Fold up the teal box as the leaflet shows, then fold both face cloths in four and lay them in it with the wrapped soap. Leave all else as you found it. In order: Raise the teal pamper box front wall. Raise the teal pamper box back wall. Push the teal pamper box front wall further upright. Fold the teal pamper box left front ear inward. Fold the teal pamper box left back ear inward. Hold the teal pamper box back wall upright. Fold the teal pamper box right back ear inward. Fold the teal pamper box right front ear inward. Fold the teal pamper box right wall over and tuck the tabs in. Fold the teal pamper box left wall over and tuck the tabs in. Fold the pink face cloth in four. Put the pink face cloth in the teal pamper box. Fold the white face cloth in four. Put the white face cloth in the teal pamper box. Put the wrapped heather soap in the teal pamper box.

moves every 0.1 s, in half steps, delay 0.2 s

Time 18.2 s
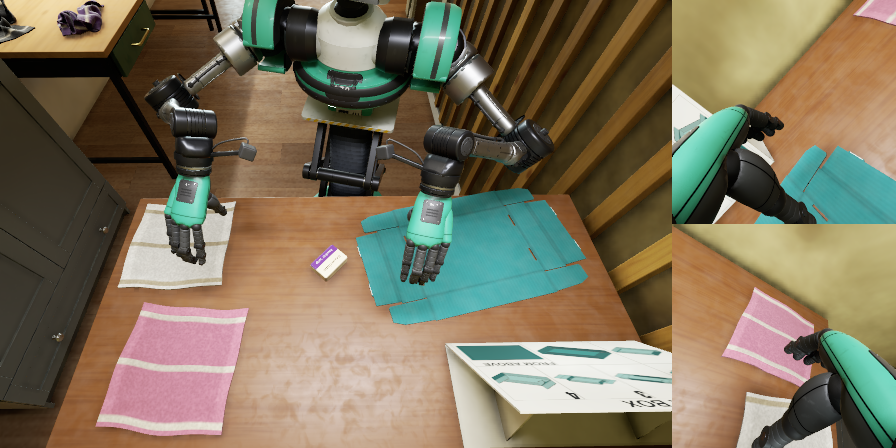C557 R439647342500600499477500403096t515488623i521606624m504606625r487607622l472604602e402634431 L541648333501600500522500597096t515512623i521394624m504394625r487393622l472396602e611639397

hold
B499500504
B498498515
B496496531
R501498502 B494494547
B492493560
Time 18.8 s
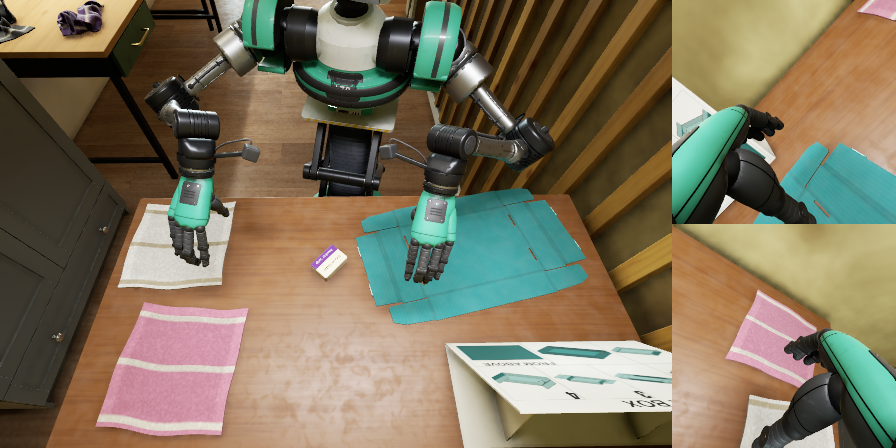C557 R442647341500600500480500402096t515488623i521606624m504606625r487607622l472604602e402634430 L544649334501600500520500598096t515512623i521394624m504394625r487393622l472396602e612639399

B491492569
L501498502 B490491575
B490490577
B490490575
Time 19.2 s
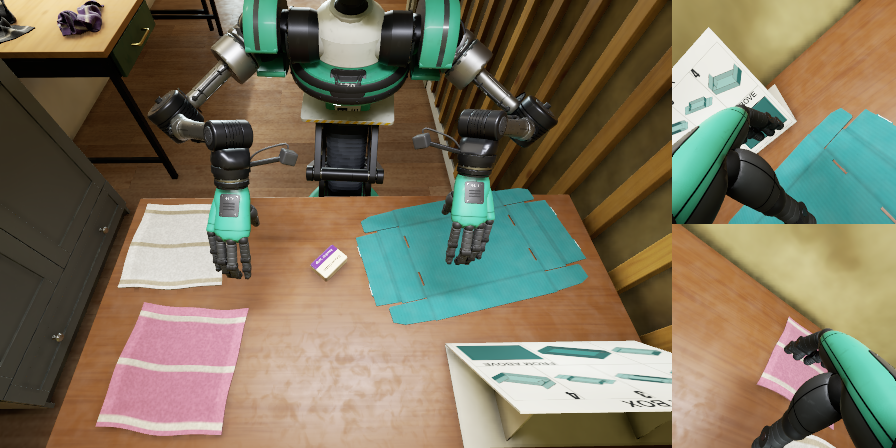C557 R460647335500600500494500400096t515488623i521606624m504606625r487607622l472604602e408634416 L562649343501600500506500600096t515512623i521394624m504394625r487393622l472396602e621639418

B491491569
B492493559
B494495547
B496497532
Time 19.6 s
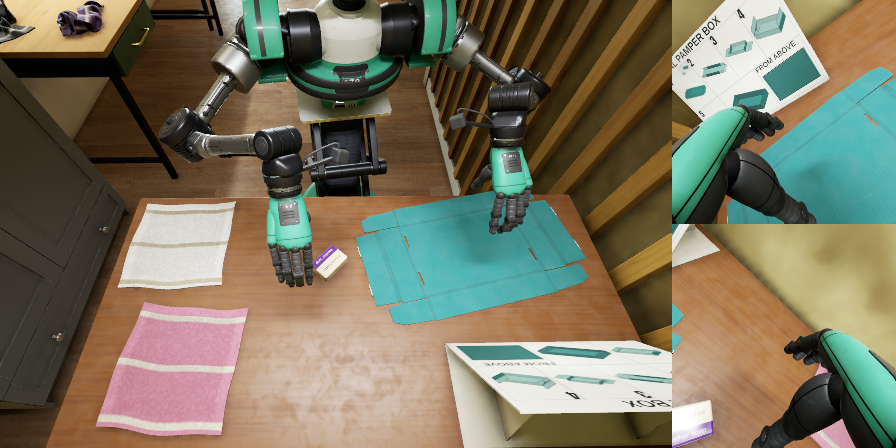C557 R489647331500600500517500401096t515488623i521606624m504606625r487607622l472604602e419634400 L587648363501600500483500598096t515512623i521394624m504394625r487393622l472396602e627639446

B498498516
hold
hold
hold
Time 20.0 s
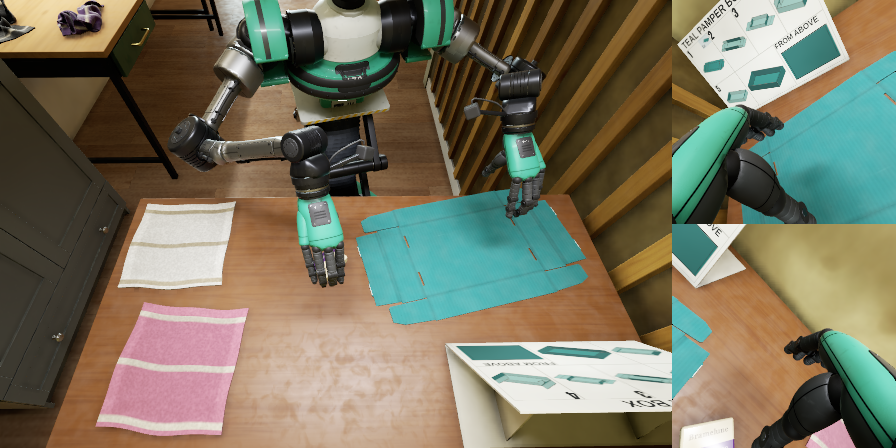C557 R500647331500600500525500403096t515488623i521606624m504606625r487607622l472604602e426634393 L595648370501600500475500597096t515512623i521394624m504394625r487393622l472396602e627639459

hold
hold
hold
Li499500500m500513500r500505501
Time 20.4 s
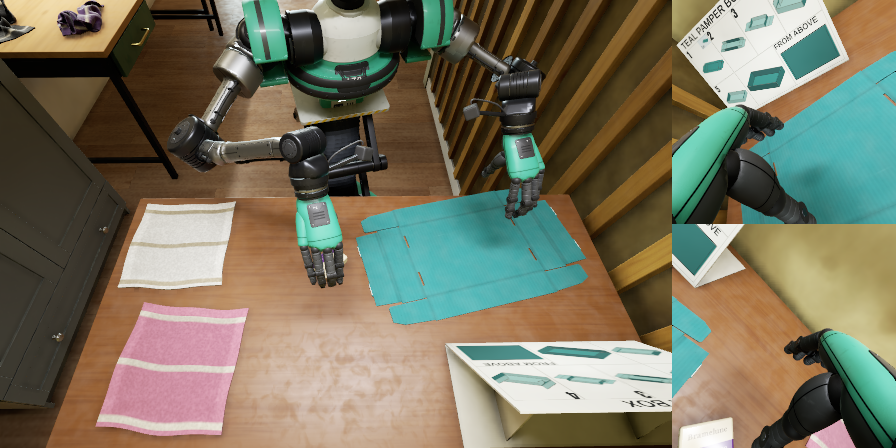C557 R500647331500600500525500403096t515488623i521606624m504606625r487607622l472604602e426634393 L594648370501600500475500597096t515512623i521394624m504394625r487393622l472396602e627639459

Li496500500m500539491r500528499l501515506
Li495500500m501556468r501560478l505546502
Li496500500m502546454r502558452l507563477
Lm502522460r504533448l506546454
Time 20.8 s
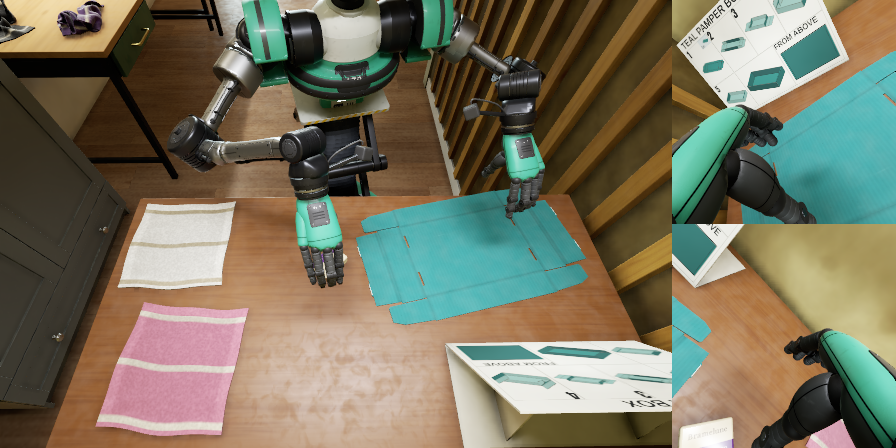C557 R500647331500600500525500403096t515488623i521606624m504606625r487607622l472604602e426634393 L594648370501600500475500597089t515512623i519395624m504422621r487413622l473405607e627639459

Lr502507467l504518458
Ll500500480
Lr500500498l501500496
L501502497t500498501i499501501r500500499l500500498
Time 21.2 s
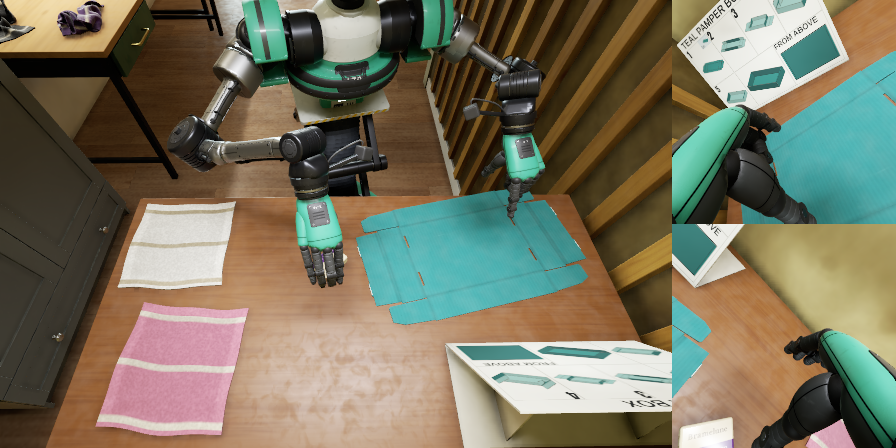C557 R500647331500600500525500403096t515488623i521606624m504606625r487607622l472604602e426634393 L594648370501600500475500597072t515512623i516395624m506456575r490460568l479462564e627639459

L506510487
L509516476503500501500t500496501i500504501l500499498
L511522469t500490502i500508502m500500499r500500499l500499498
L514524464503500501500t500497501i500501500m499500500r500501500l500500499
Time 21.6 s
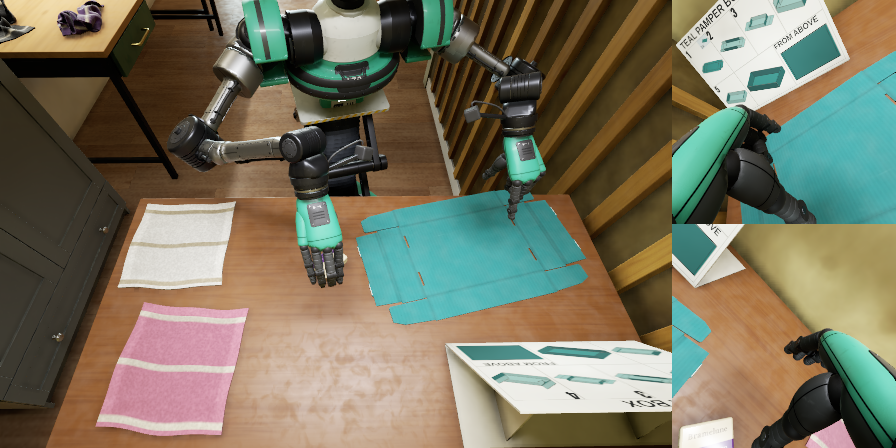C557 R500647331500600500525500403096t515488623i521606624m504606625r487607622l472604602e426634393 L595650369501600500475500597069t515511623i515397625m506456574r490460566l478461561e627639459

L517526461503502501500t500495501i500501500m499500500r500501500
L518530457504502501500t500485503i500512502m500500498r500500498l501500498
L521534453504500501500t500500499i500496498m501500500r500499500l501500500
L521538447504500501500t500498499i500498498
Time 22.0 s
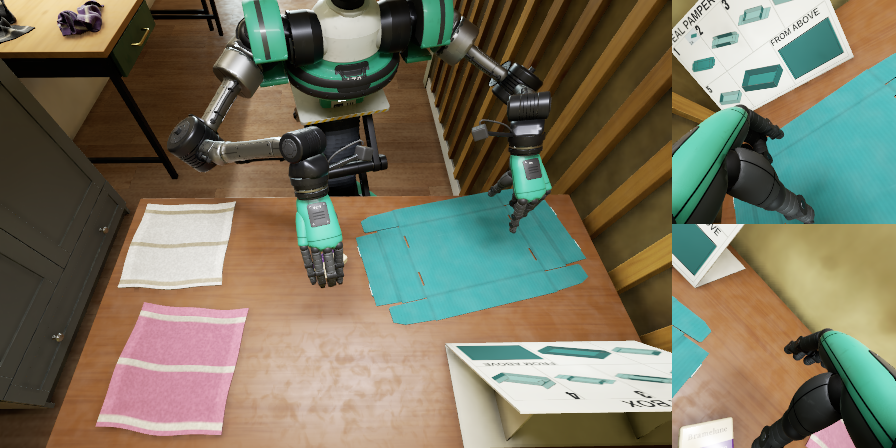C557 R500647331500600500525500403096t515488623i521606624m504606625r487607622l472604602e426634393 L598654362500600503476497597059t515505625i515405627m506456574r490460566l478461559e625641455

L522540445503500501500t500502499i500496499m500500501r500500501l500500501
L523540440503500501500t500491501i500509501m500500498r500500498l500500499
L525542440504500501500t500501499i500496499m500500501r500500501l500500501
L524540442504500501500t500499498i500500498m500500501r500500501
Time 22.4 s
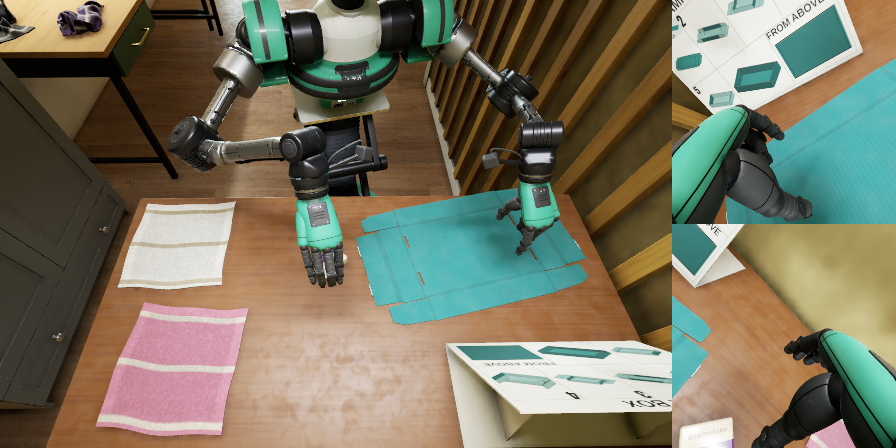C557 R500647331500600500525500403096t515488623i521606624m504606625r487607622l472604602e426634393 L603663351499600506476493597052t515499626i515408627m506456574r490460566l479461559e621642449

L522540445503500501500t500498493i500501493l500500501
L521538447503502501500t500491487i500507491
L520534452t500490484i500510484
L518530457502500499500t500492490i500510488
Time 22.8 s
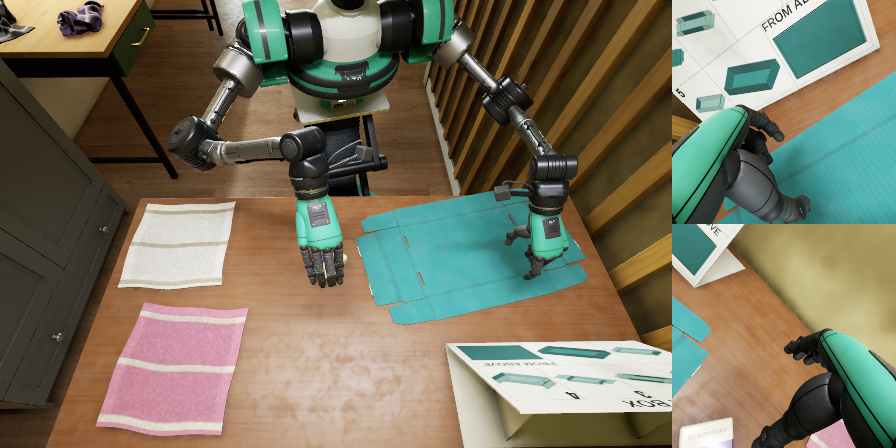C557 R500647331500600500525500403096t515488623i521606624m504606625r487607622l472604602e426634393 L607670341498599510476490597047t516495624i515411625m506456574r490460566l479461560e615642441

L517526461502500499500t500491497i501510497m500500498r500500498l500500498
L514524466503500501500t500500499i500499499m499500500r499500500l500500499
L513520469t500499497i500501497m500500501
L509516476i500499496m500500501r500500501l500500501
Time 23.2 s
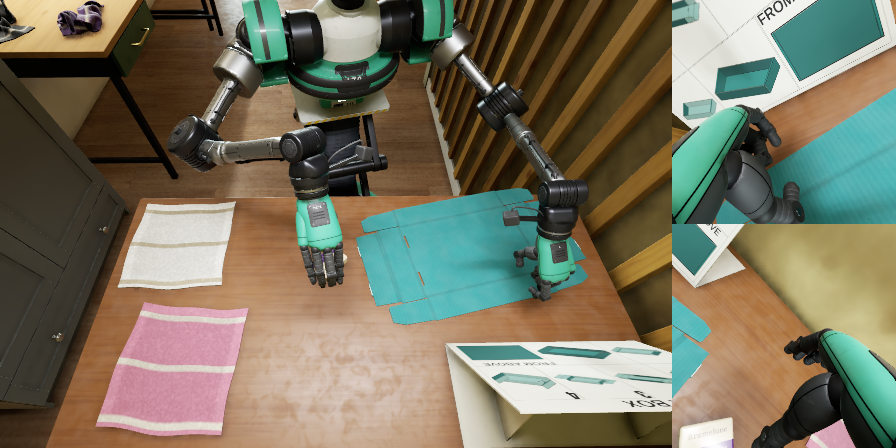C557 R500647331500600500525500403096t515488623i521606624m504606625r487607622l472604602e426634393 L611677331497599513477487597026t516482610i516425612m506456573r490460565l479461559e609640433

Lt501498498i501502498
L501500496500500500500t501495498i501505498m500500499l501500500
L500498500t501488497i502511496m500500497r500500497l501500498
Lt500499500i499500500m500501500r499500500l501500500
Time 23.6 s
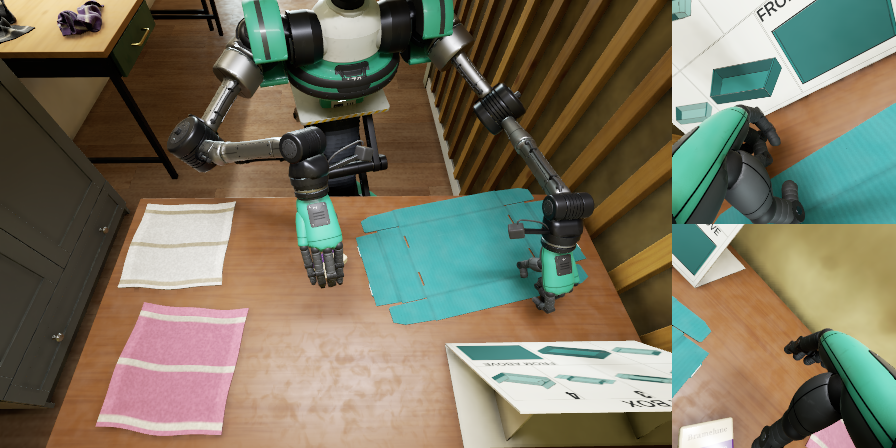C557 R500647331500600500525500403096t515488623i521606624m504606625r487607622l472604602e426634393 L613680327497599513478486596026t516482607i516425608m506456574r490460566l478461560e605638428

Lt500503501i499496502m500500501r500500501l500500501
Li499494502
hold
R503500501
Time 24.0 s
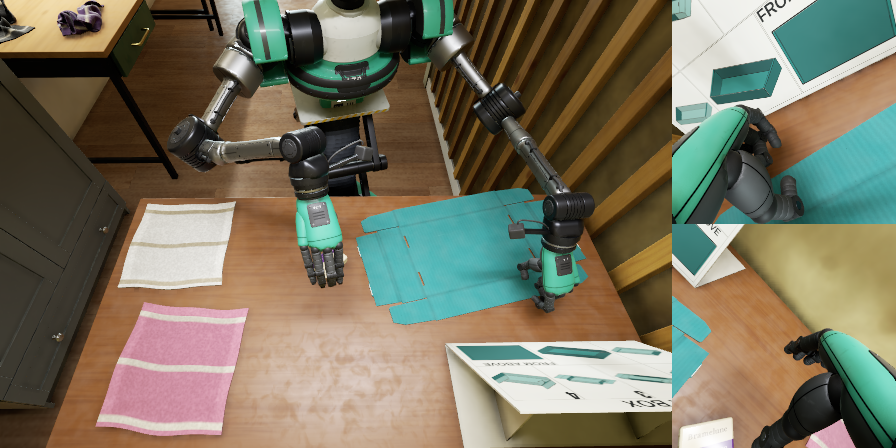C557 R500647331500600500525500403096t515488623i521606624m504606625r487607622l472604602e426634393 L613680327497599514478486596022t517479606i516426608m506457574r490460566l479461560e604637428

R510502505503498495500 Lt500501500
R520508510505494490500
R533512517510492484500e501504502
R545516523512490479500e503504501
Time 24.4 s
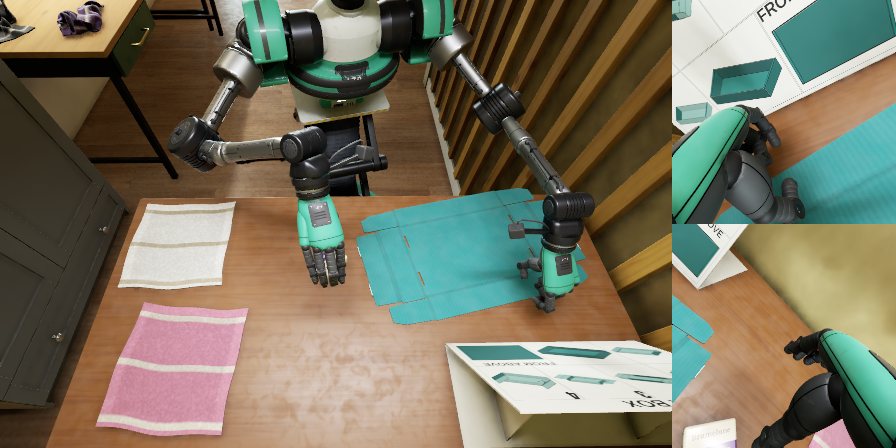C557 R501647332502600501526500403096t515488623i521606624m504606625r487607622l472604602e426635393 L613680327497599514478486596024t517480606i516425608m506456574r490460566l479461560e604637428

R557516532517488474500e503506501
R568518541521486468500e503512503
R577514551527484460500e505514503
R586508559532486454500e506516505
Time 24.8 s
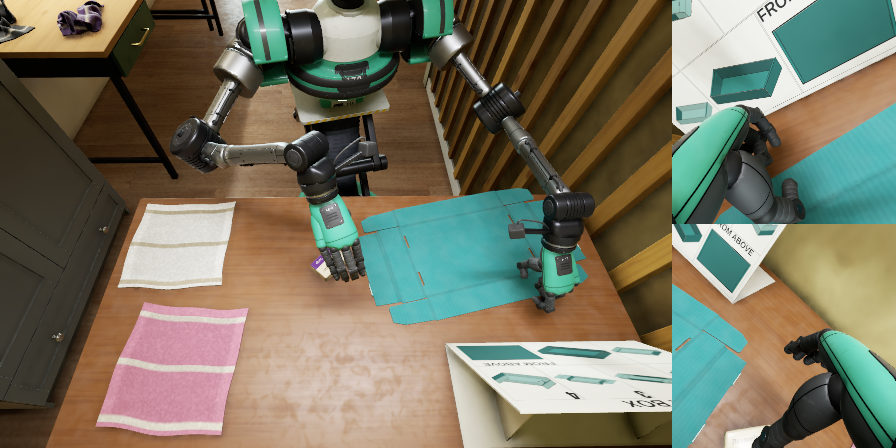C557 R511650337517598511533505406096t515488623i521606624m504606625r487607622l472604602e426636393 L613680327497599514478486596025t517481606i516425608m506456574r490460566l479461560e604637428

R588500566538488448500e506518505
R590488572543490444500e506520505
R588474573550494440500e506522506
R585458568557498436500e507522508
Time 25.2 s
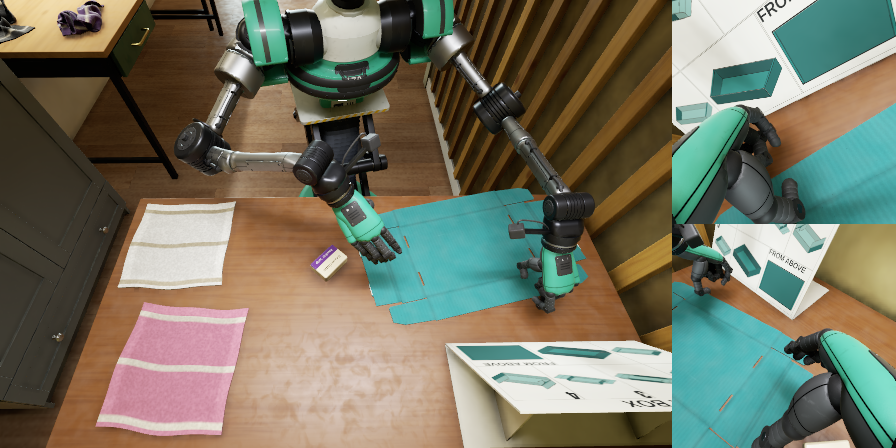C557 R530651350544582535545513412096t515488623i521606624m504606625r487607622l472604602e427639394 L613680327497599514478486596025t517481606i516425608m506456574r490460566l479461560e604637428

R578444559567502433500e507524510
R565434544575508432500e507526510
R552428525582514434500e507528510
R540428502589520436500e508530512
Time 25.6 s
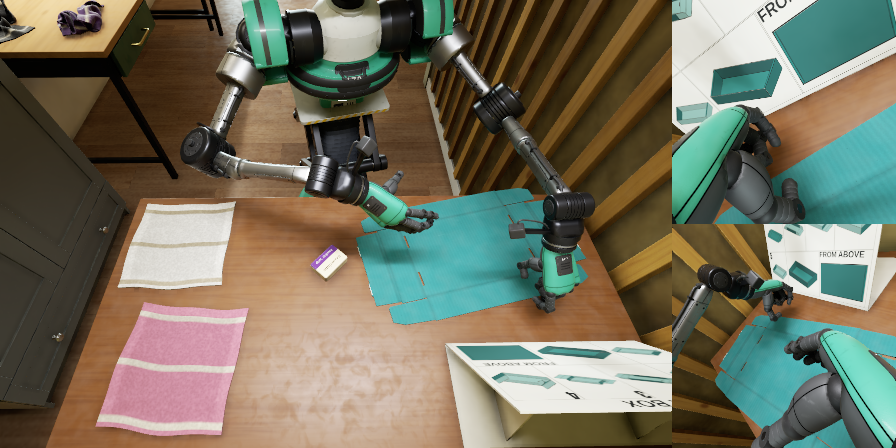C557 R547640364571536561555526421096t515488623i521606624m504606625r487607622l472604602e429643395 L613680327497599514478486596025t517481606i516425608m506456574r490460566l479461560e604637428

R531436478596524438500e511532513
R520452456603526442500e515532514
R514480439609528448500e518534515
R513512429616530457500e523536518
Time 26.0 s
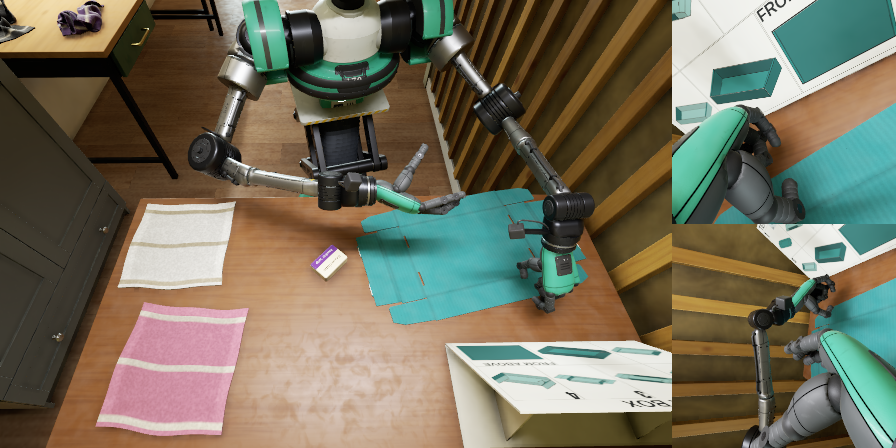C557 R555626364579474555560543433096t515488623i521606624m504606625r487607622l472604602e431649397 L613680327497599514478486596025t517481606i516425608m506456574r490460566l479461560e605638428

R515550428621528464500e529538518
R519582433624526469500
R525612442629526476500e538534513
R530628455631526481500
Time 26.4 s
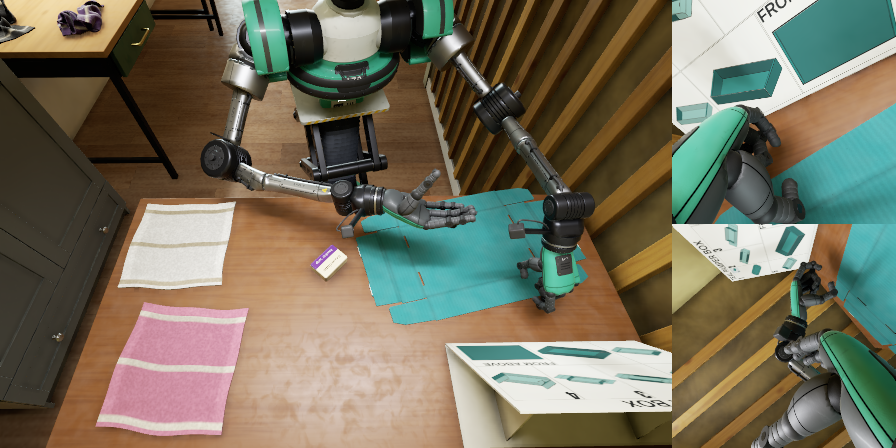C557 R557627346566426488569566470096t515488623i521606624m504606625r487607622l472604602e435656400 L613680327497599514478486596025t517481606i516425608m506456574r490460566l479461560e604637428

R530636467630526486500
R524632478627528489500e549512501
R517622486625530492500e551504496
R511606496622534493500e551494488
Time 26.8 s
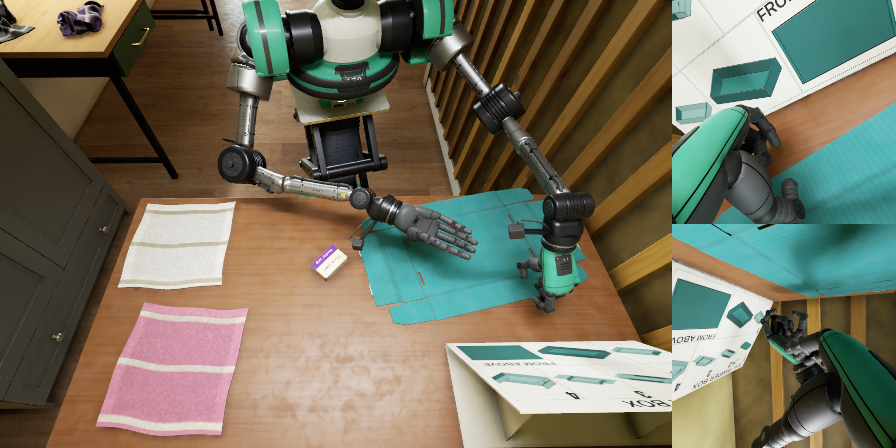C557 R562654335549461422577561518096t515488623i521606624m504606625r487607622l472604602e443662403 L613680327497599514477486596025t517481606i516425608m506456574r490460566l479461560e605638428

R506584505616536496500
R500560513611536498500e550478478
R497536522604536498500e547472477
R496516535599534500500e543468476
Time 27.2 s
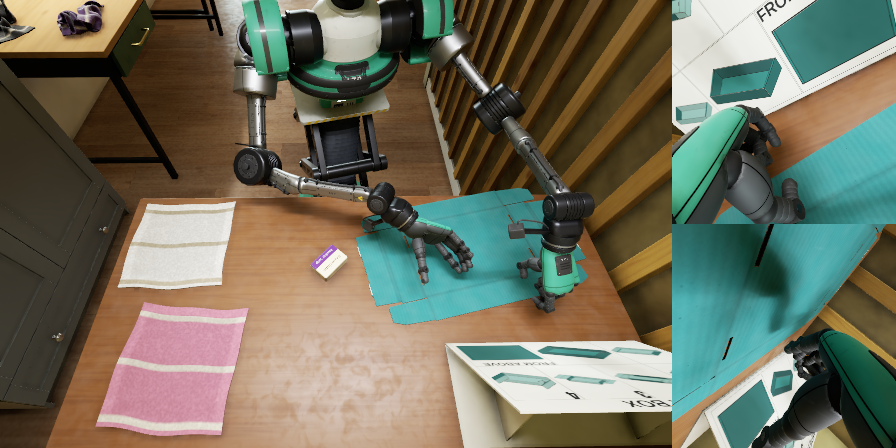C557 R564678334528534410587532539096t515488623i521606624m504606625r487607622l472604602e454661401 L613680327497599514478486596025t517481606i516425608m506456574r490460566l479461560e604638428

R499498542591530502500e541466477
R498484547582526505500e538468480
R499474549571522507500e532470483
R498468547561518506500e529472486
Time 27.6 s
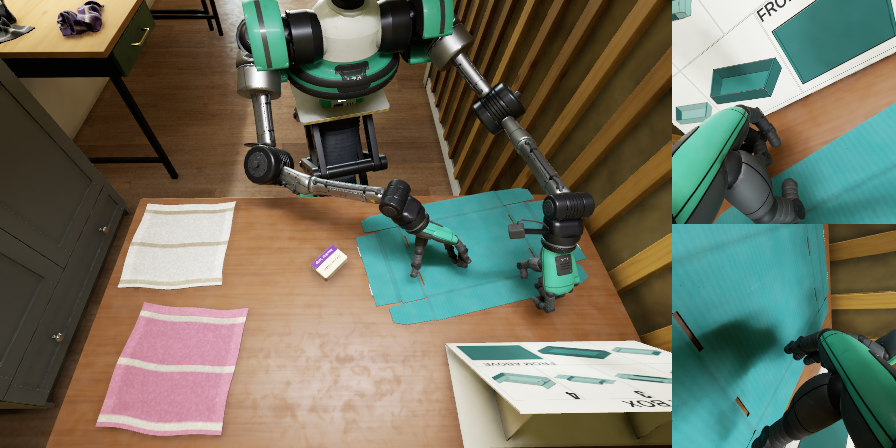C557 R563682341512580441594509533096t515488623i521606624m504606625r487607622l472604602e462655396 L613680327497599514478486596025t517481606i516425608m506456574r490460566l479461560e604637428

R499466542552514506500e524474488
R500466538544510505500
R498472532533506506500
R499478523525504505500
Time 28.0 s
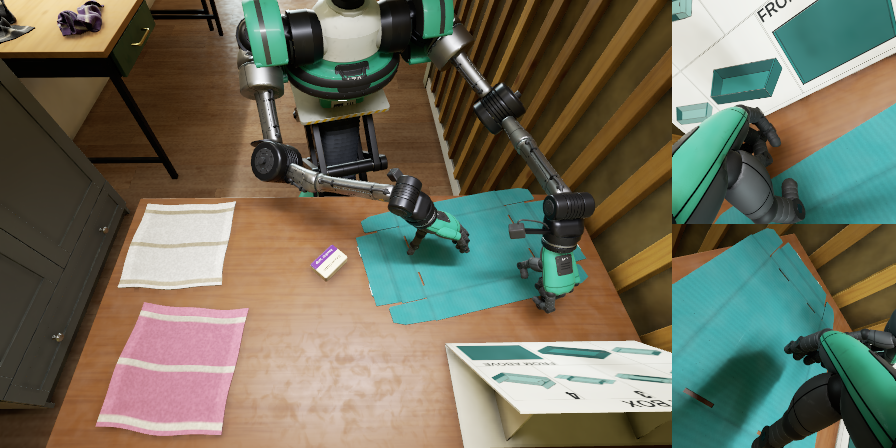C557 R562677353503599485598501522096t515488623i521606624m504606625r487607622l472604602e468650394 L613680327497599514478486596025t517481606i516425608m506456574r490460566l479461560e604637428

R498486513514502504500
R500494506
R501496502502500499500
hold
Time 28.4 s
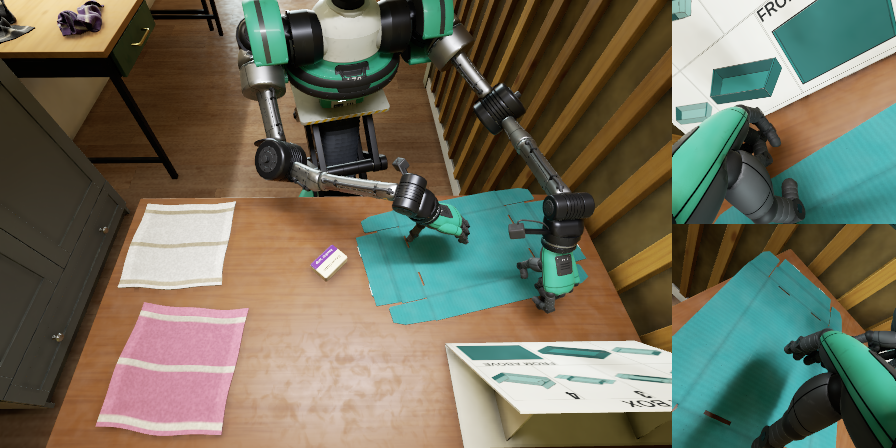C557 R562673358500600500598500520096t515488623i521606624m504606625r487607622l472604602e471647393 L613680327497599514478486596025t517481606i516425608m506456574r490460566l479461560e605638428

hold
R504510501
R511522503
R518536503
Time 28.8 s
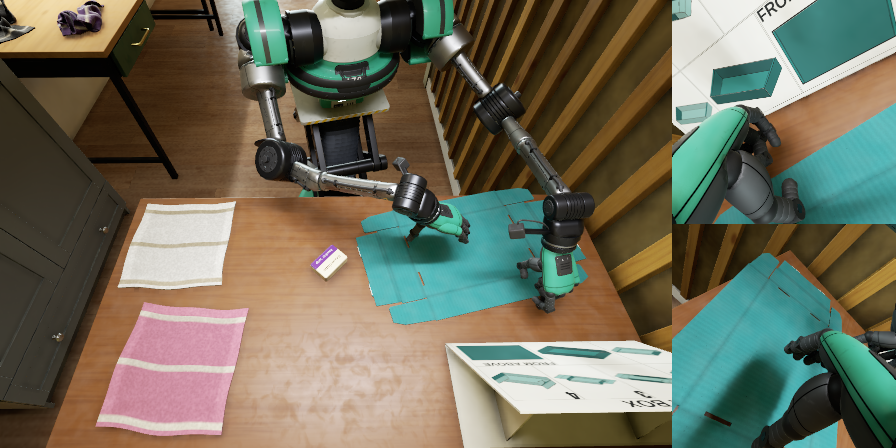C557 R562673358500600500598500520096t515488623i521606624m504606625r487607622l472604602e471647393 L613680327497599514478486596025t517481606i516425608m506456574r490460566l479461560e605637428

R520542504
R522546503
R522544503
R518538503498500501500
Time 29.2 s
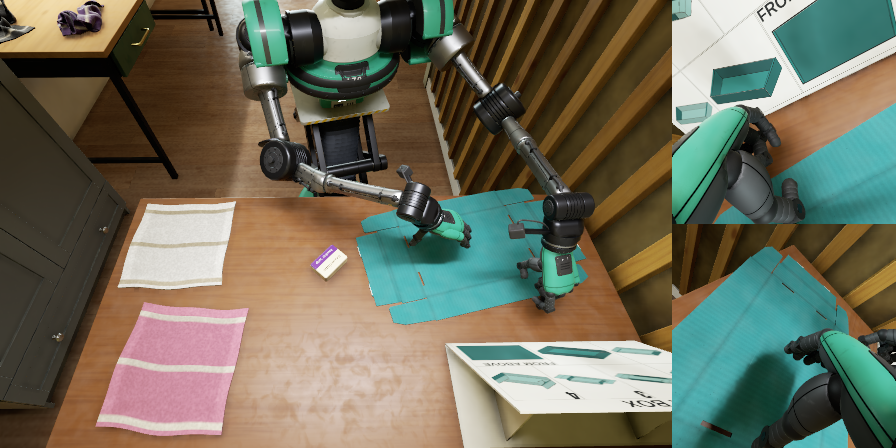C557 R566680359500600500598500520096t515488623i521606624m504606625r487607622l472604602e474649394 L613680327497599514477486596025t517481606i516425608m506456574r490460566l479461560e605637428

R514530504
R509516501
hold
hold
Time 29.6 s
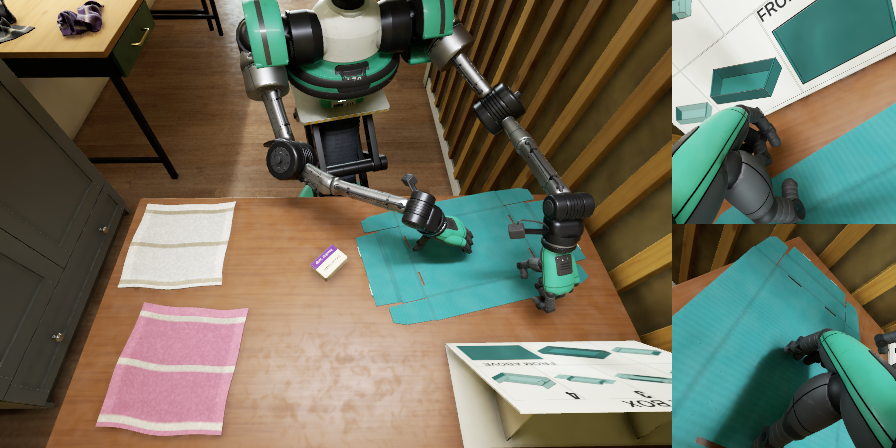C557 R569688359499600500598501520096t515488623i521606624m504606625r487607622l472604602e477650396 L613680327497599514478486596025t517481606i516425608m506456574r490460566l479461560e605637428

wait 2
R499500503
R499504503
R500510500
R500512500
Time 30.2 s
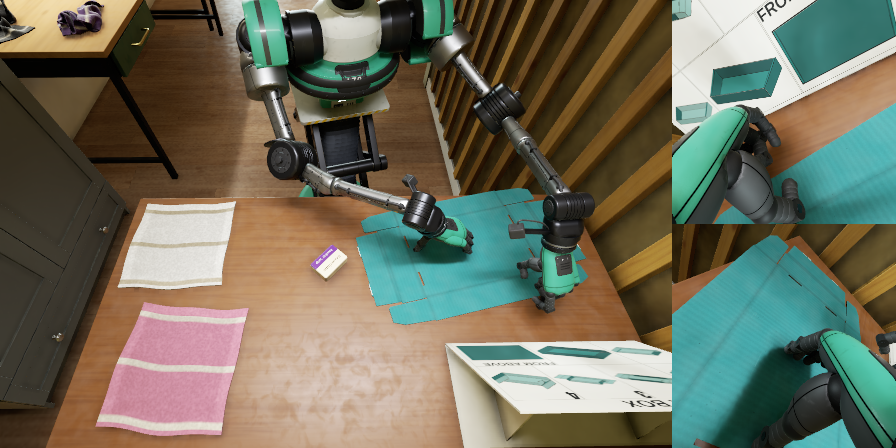C557 R569688359500600500598500520096t515488623i521606624m504606625r487607622l472604602e477650396 L613680327497599514478486596025t517481606i516425608m506456574r490460566l479461560e605637428

R500512500
R498512501
R498512501
R500512500
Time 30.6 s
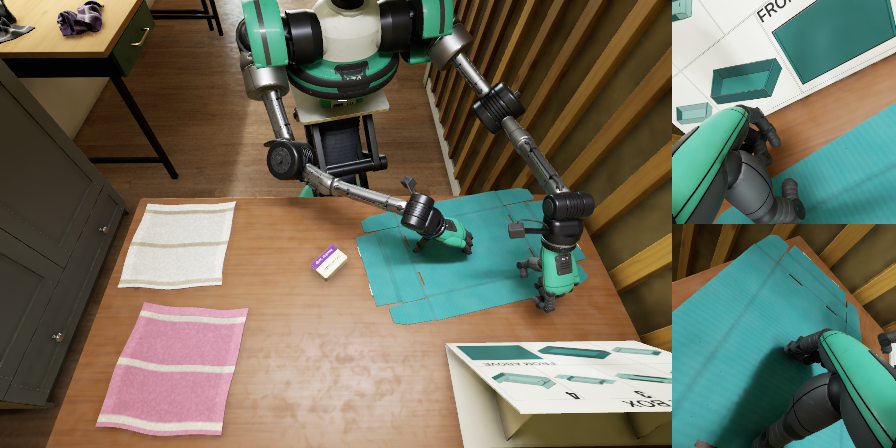C557 R569689359501600499598499520096t515488623i521606624m504606625r487607622l472604602e477651397 L613680327497599513478486596025t517481606i516425608m506456574r490460566l479461560e604637428

Rm500501501
hold
R498512501
hold
Rm499502501
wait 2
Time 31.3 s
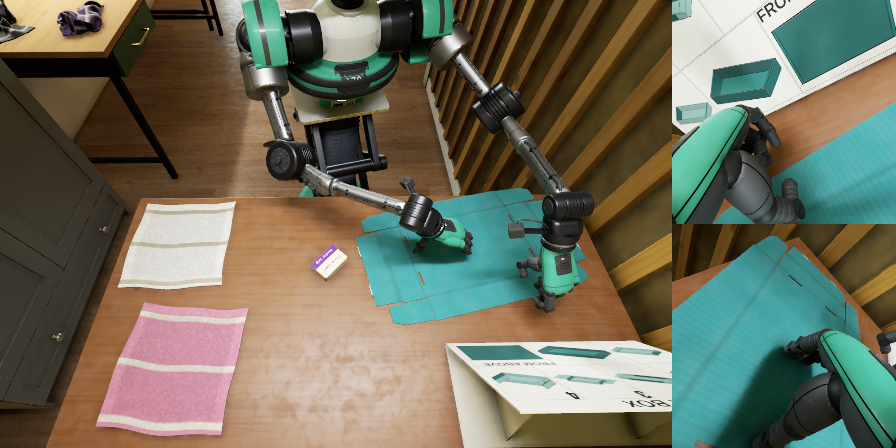C557 R569689359502600499598498520096t515488623i521606624m504606625r487607622l472604602e477651397 L613680327497599514478486596025t517481606i516425608m506456574r490460566l479461560e604638428

L502514499
Rm499503501 L504528499
L504538499
R500514500 L503536497
L501538497
L502536499
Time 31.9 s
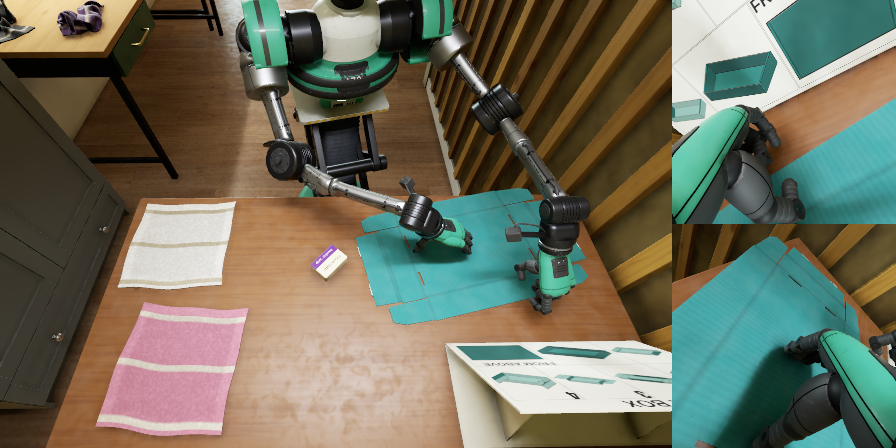C557 R569689359502600499598498520096t515488623i521606624m504606626r487607622l472604602e477652397 L613684327497599514478486596025t517481606i516425608m506456574r490460566l479461560e604639428

L502524499
Rm500504500
hold
hold
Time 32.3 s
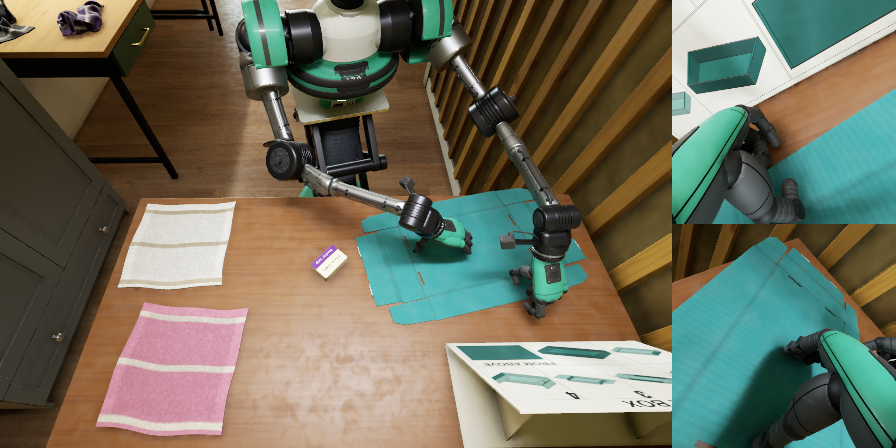C557 R569689359503600499598498520096t515488623i521606624m504605626r487607622l472604602e477652397 L613691327497599514478486596025t517481606i516425608m506456574r490460566l479461560e603641428

hold
Rm499505500
L503502497
hold
Rm499505499 L503500497
R500514500 L504500499
hold
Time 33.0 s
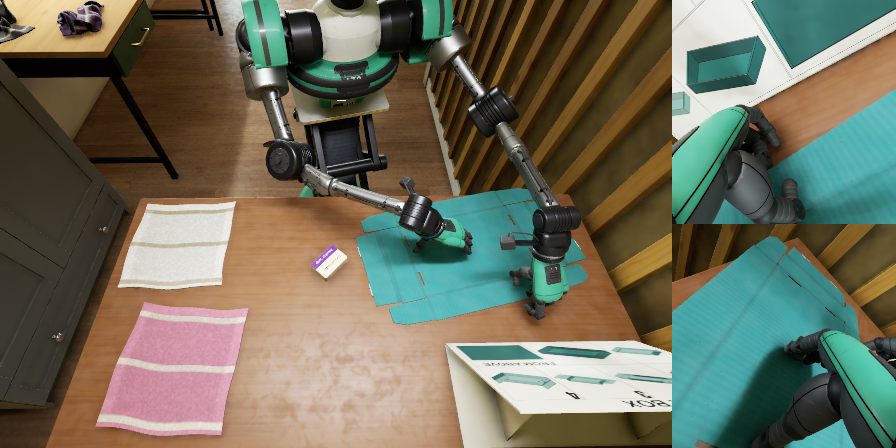C557 R569689359503600499598498520096t515488623i521606624m504606626r487607622l472604602e476652397 L613691327497599514478486596025t517481606i516425608m506456574r490460566l479461560e602641428

Rm499505500
hold
L502504499
L502506499
L502506499
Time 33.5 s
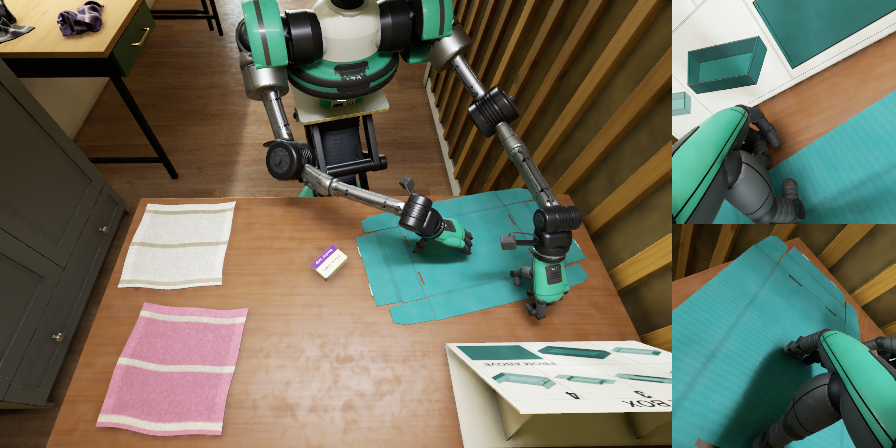C557 R569689359502600499598498520096t515488623i521606624m504606625r487607622l472604602e477652397 L614691327497599513478486596025t517481606i516425608m506456574r490460566l479461560e602640428

L500506500
hold
L502506499
hold
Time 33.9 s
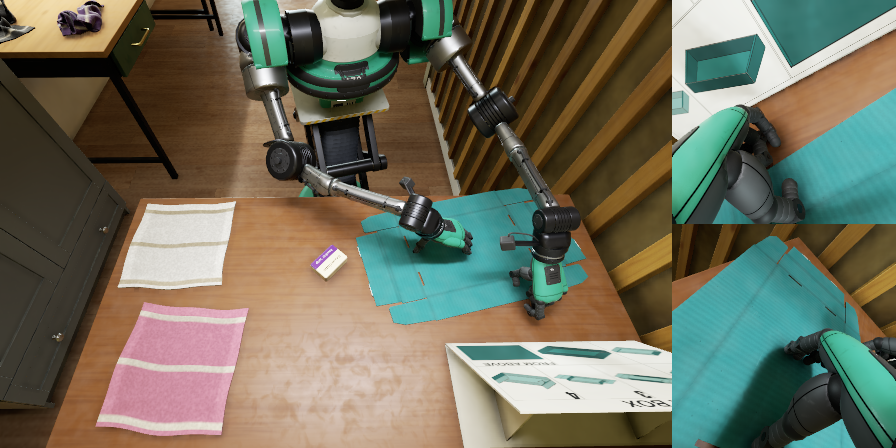C557 R569689359502600499598498520096t515488623i521606624m504606625r487607622l472604602e477652397 L613692327497599514478486596025t517481606i516425608m506456574r490460566l479461560e602641428

L502504499
Rm498505501
hold
hold
hold
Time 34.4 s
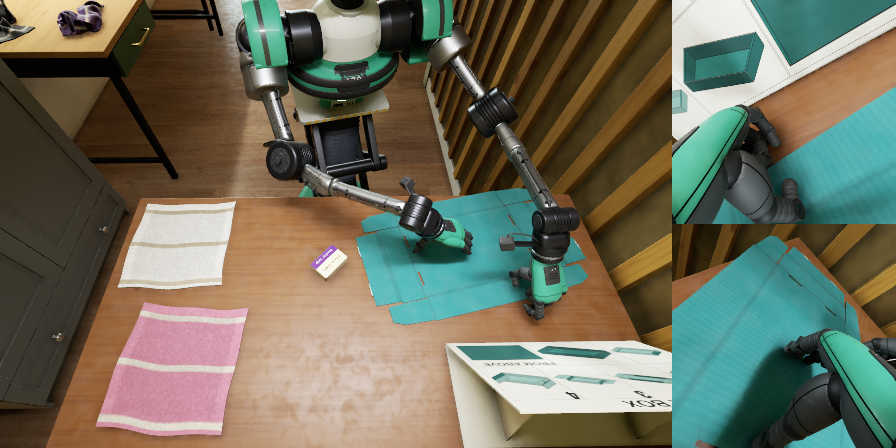C557 R569689359502600499598498520096t515488623i521606624m504608625r487607622l472604602e477652397 L614692327497599513478486596025t517481606i516425608m506456574r490460566l479461560e602641428

L502504499
Rm499502500 L502506499
L502506499
L500506500
Rm500501500 L500506500
hold
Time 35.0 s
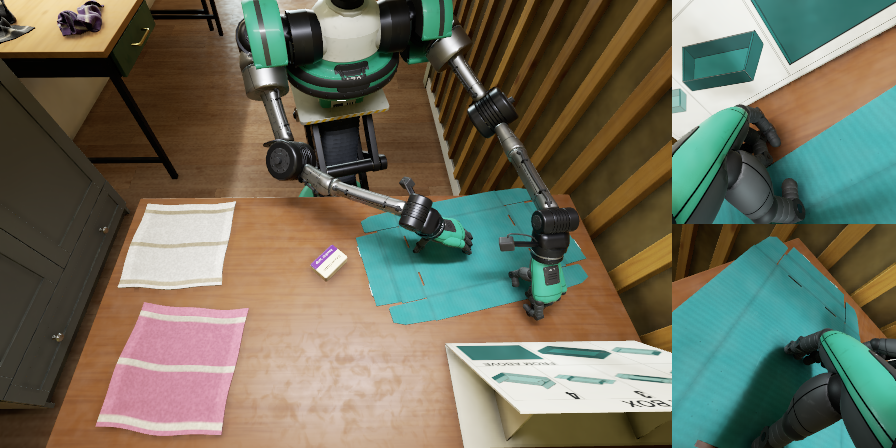C557 R569689359503600499598498520096t515488623i521606624m504608625r487607622l472604602e477652397 L614693327497599514478486596025t517481606i516425608m506456574r490460566l479461560e602641428

L502504499
Rm500500501 L502504499
L502506499
hold
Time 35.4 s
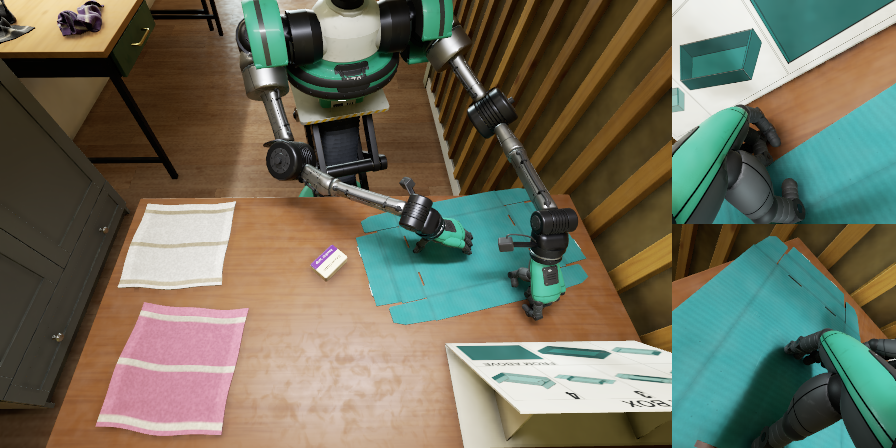C557 R569689359502600500598498520096t515488623i521606624m504608625r487607622l472604602e477652397 L613693327497599514478486596025t517481606i516425608m506456574r490460566l479461560e602642428

Rm500499501 L500506500
hold
hold
hold
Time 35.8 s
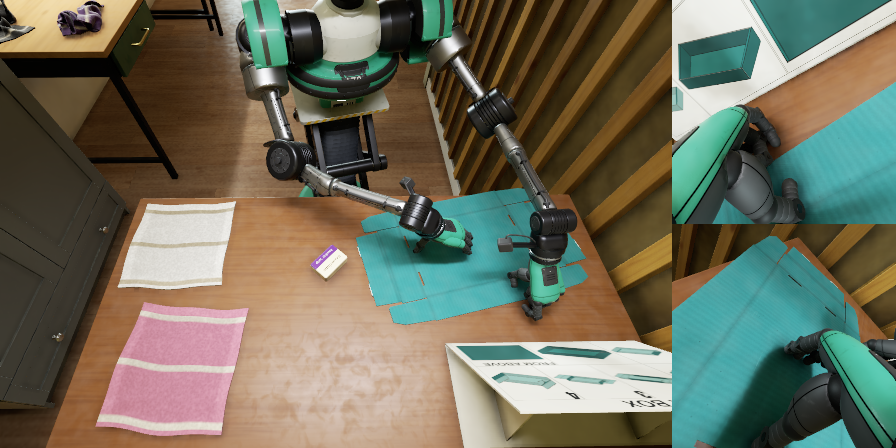C557 R570689359502600499598498520096t515488623i521606624m504608625r487607622l472604602e477652397 L613694327497599513478486596025t517481606i516426607m506456574r490460566l479461560e602642428

Rm500498501
L501506502
L499504504i500500501
R498514501m500498501 L500504506
L500504506
Rm500497501 L500506506
L500506506
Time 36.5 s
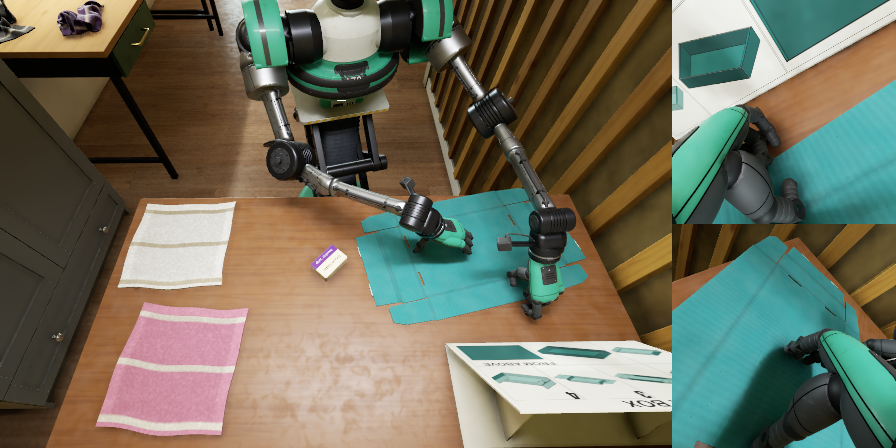C557 R570689359502600499598498520096t515488623i521606624m504608625r487607622l472604602e477652397 L613694328497599513478487597025t517481606i516425607m506456574r490460566l479461560e603643429

L500504506
L500504506
L500504506
Rm500496502 L500506506
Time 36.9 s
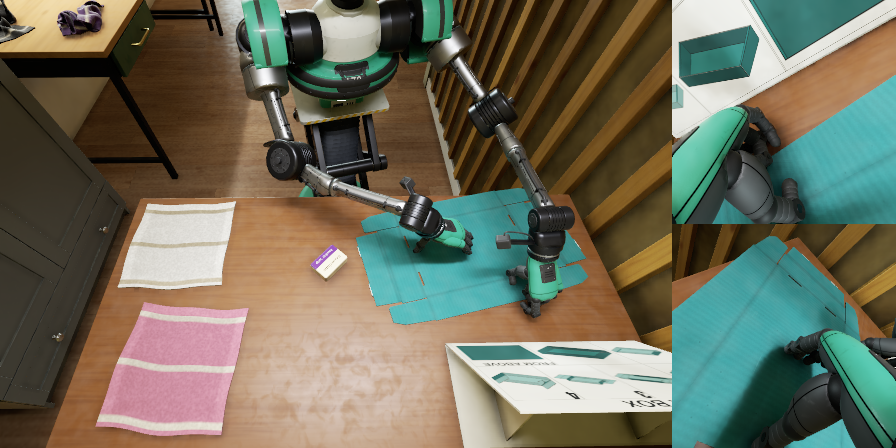C557 R570689359502600499598498520096t515488623i521606624m504607625r487607622l472604602e477652397 L613694329497599513478487597025t517481606i516425607m506456574r490460566l479461560e604643430

L500504506
L500504506502500499500
L500504506
L502506506
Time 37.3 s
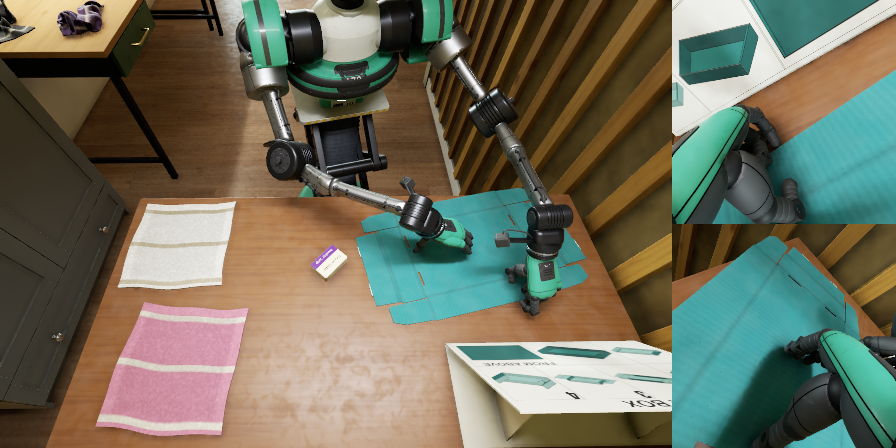C557 R570689359503600499598498520096t515488623i521606624m504607625r487607622l472604602e477652397 L613694330497599513478487597025t517481606i516425608m506456574r490460566l479461560e605644432

Rm501496502 L502506506
hold
L501506504i500502501
Rm501495501 Li500503500
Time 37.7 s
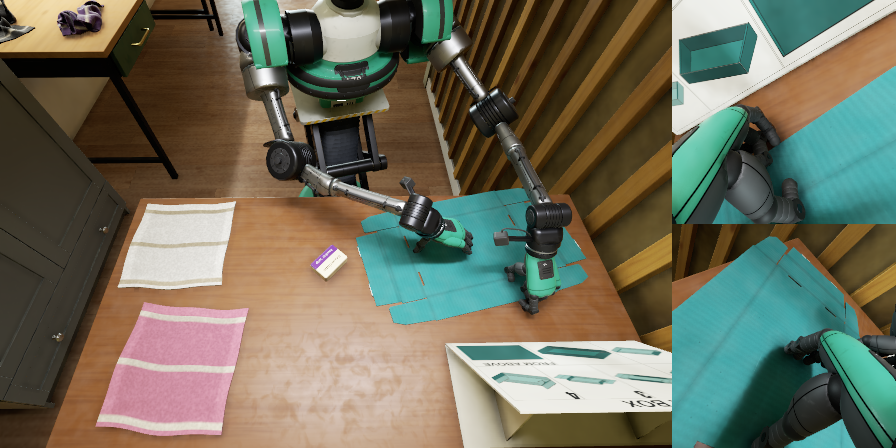C557 R570689359503600499598498520096t515488623i521606624m504607625r487607622l472604602e477652397 L612694331497599513478487597025t517481606i516424608m506456574r490460566l479461560e605645433

hold
Li500504500
Li500504500
L501506504i500505500
Rm500495502 L502504506
L502502506
Rm499495502 L501500504
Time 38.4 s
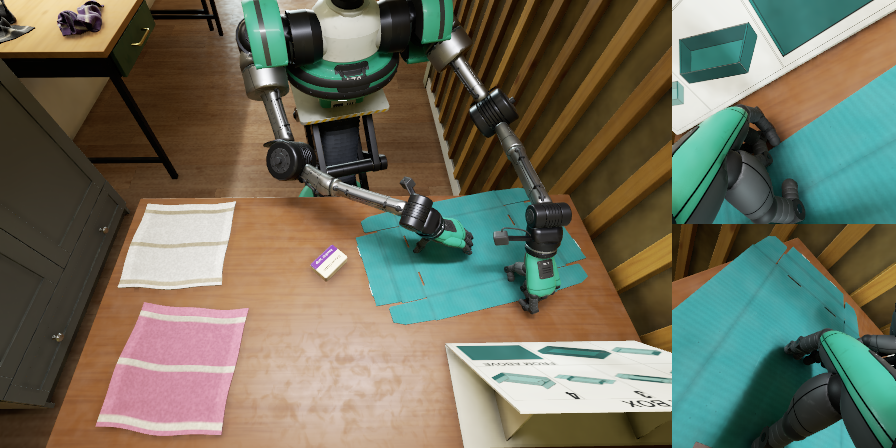C557 R570689359503600499598498520096t515488623i521606624m505607625r487607622l472604602e477652397 L612694331497599513478487597026t517481606i516424608m506456574r490460566l479461560e606645433

L501498502
L501496502i501506499
L501496502
L501494502i501506498
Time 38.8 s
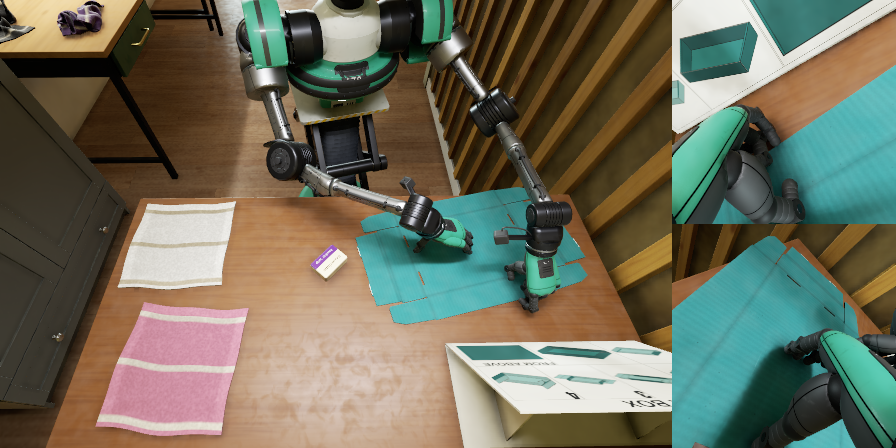C557 R570689359503600500598497520096t515488623i521606624m505606625r487607622l472604602e477652397 L612693332497599513478486596026t517481606i516424609m506456574r490460566l479461560e606645433

Rm498495501 L499494503i501506498
L499492503
L499492503i501507497
L499492503
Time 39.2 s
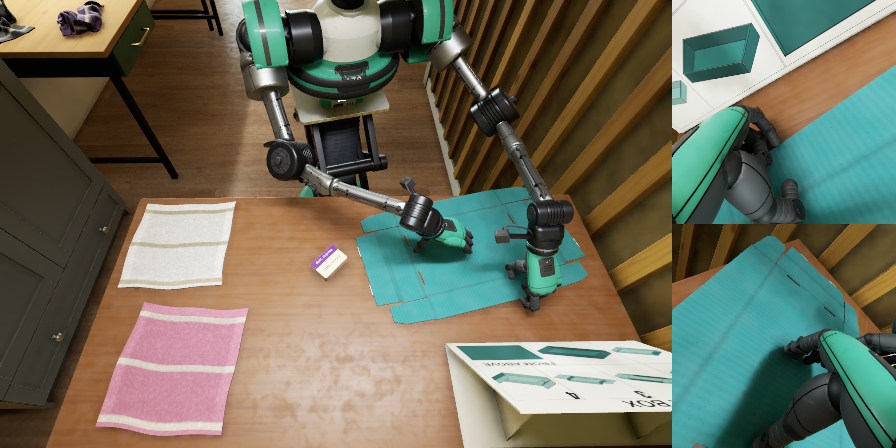C557 R570689360503600500598497520096t515487623i521606624m505606625r487607622l472604602e477652397 L613692332497599514477486596026t517481606i516424609m506456574r490460566l479461560e606645433

Rm497495502
Li500497501
Li499495501
hold
